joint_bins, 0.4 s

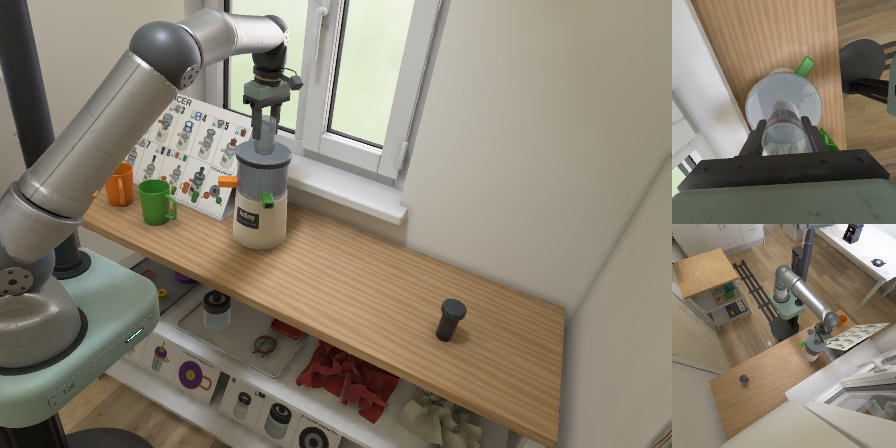R joints -60 38 42 69 -25 82 -70, 103 591 310, 0 0 -100, -18 -98 0, 48. Torso joints 474. Camera 656 -303 749, -29 79 -54, 89 43 14

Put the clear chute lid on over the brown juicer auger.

127 128 127 128 129 128 132 91 128
